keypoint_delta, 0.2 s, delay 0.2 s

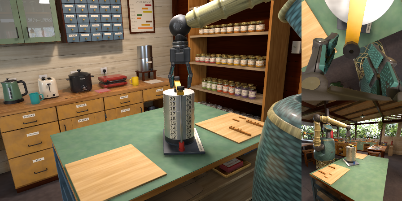R 117 195 935, -1 100 0, 98 1 -19, 60. Camera 529, -2 27 96, 100 6 0

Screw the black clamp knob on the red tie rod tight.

R529442498499499489502499513
